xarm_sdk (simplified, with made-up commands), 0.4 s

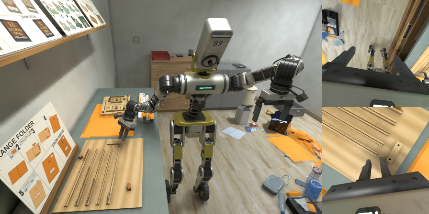R 173 -502 924, 29 -34 -89, -75 -66 1, 25. L 464 155 1226, 0 0 -100, 0 -100 0, 110. Base. Camera 1030 -352 1603, -87 9 -48, 9 100 2
right.set_servo_cartesian([172.8, -502.0, 924.4, 179.2, -26.6, -48.2])
right.set_gripper_position(191)
left.set_servo_cartesian([463.7, 155.3, 1225.7, 180.0, 0.0, 0.1])
left.set_gripper_position(850)
base.move(0.0, 0.0, 0.0)

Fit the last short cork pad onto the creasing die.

right.set_servo_cartesian([298.2, -479.4, 923.3, 179.7, -28.0, -21.6])
left.set_servo_cartesian([464.0, 155.4, 1226.1, 180.0, 0.0, 0.1])
